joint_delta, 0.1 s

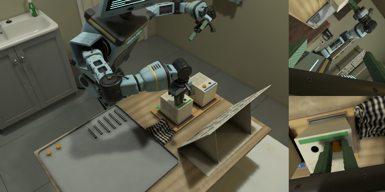R joints 126 40 -89 90 -85 95 69, 561 -228 151, 0 0 -100, -32 -95 0, 20. L joints 80 72 -42 106 -27 68 -128, 451 243 255, -4 -98 -20, 55 -19 81, 110. Torso joints 368. Base. Camera 875 -1040 1029, -38 61 -69, 86 50 -4

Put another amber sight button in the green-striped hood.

R497500499500498497500515 B500500500
